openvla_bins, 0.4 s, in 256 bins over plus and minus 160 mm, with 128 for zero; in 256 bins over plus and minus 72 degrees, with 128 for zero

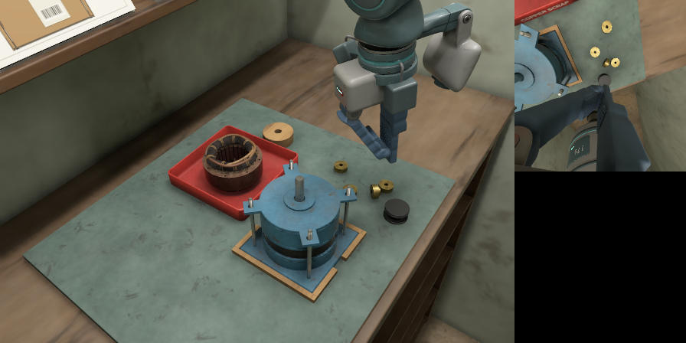R 178 -28 614, 19 70 69, 94 -33 8, 0. Camera 545, -6 -74 -66

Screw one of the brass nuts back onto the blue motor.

150 135 168 132 182 177 88
